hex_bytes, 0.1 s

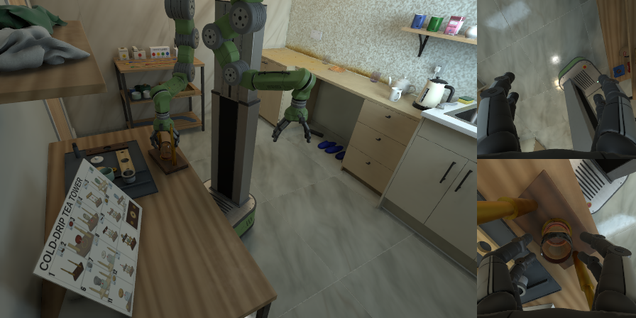R -314 696 1092, 0 100 0, 100 0 0, 73, tips 18 -45 146, 18 45 146, -18 44 146, -18 -44 147. L 268 555 986, 0 100 0, -100 0 -5, 126, tips 18 74 147, 18 -74 147, -18 -74 147, -18 74 147. Base. Camera 791, 4 57 82, 100 -7 0

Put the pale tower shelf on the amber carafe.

7FB7FE6E68008008006A6800800800800800800800800800800800800800800800800800800000800800800800800800800800800800800800800800800
